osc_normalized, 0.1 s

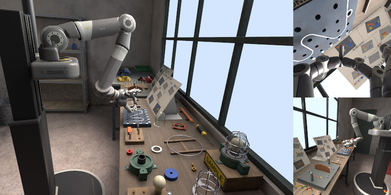R 514 20 105, 83 22 -51, 22 70 67, 2, tips 0 -16 158, 30 95 176, 0 9 161, -30 94 176. Base. Camera 149 -1012 531, 37 87 -32, 93 -37 6

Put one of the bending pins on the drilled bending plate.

[0.003, 0.046, -0.005, -0.080, -0.064, 0.062, 1.00, 0.000, 0.000, 0.000, 0.000, 0.000, 0.000, 0.000, 0.000, 0.000, 0.000, 0.000, 0.000, 0.000, 0.000, 0.000]
